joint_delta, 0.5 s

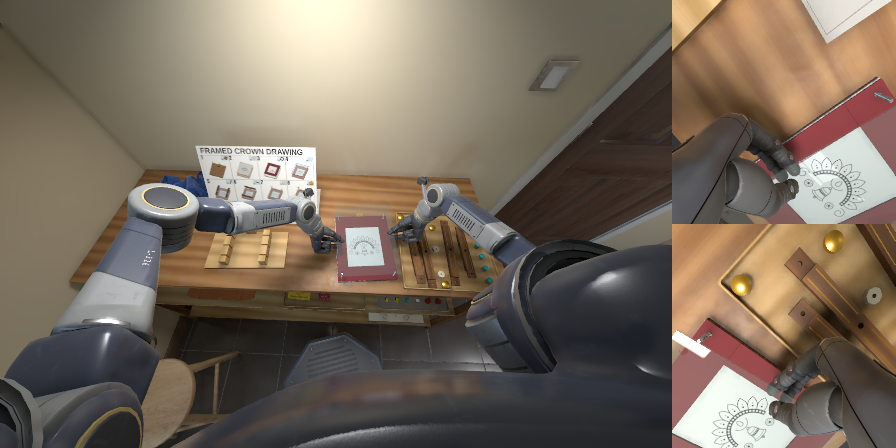R joints 72 52 -96 71 70 -71 102, 454 -307 877, 12 77 -62, -12 -61 -78, 2, tips 15 40 125, 26 57 127, 6 56 127, -10 43 56, -22 42 51. L joints -2 72 -122 54 114 -42 126, 463 -111 878, -17 -82 -55, -7 -55 83, 0, tips 15 -38 124, 24 -52 125, 6 -54 126, -10 -43 56, -22 -42 50. Torso joints 730. Base. Head -13 57. Camera 102 -18 1577, 52 -12 -84, -22 -97 0

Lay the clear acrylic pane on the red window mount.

R468507505476503479517498t503513496i496487496m499491495r500500500l500500500 L493478526455524461455499t502489496i498505498m499507496r500501500l500500500 B500500500 E500500
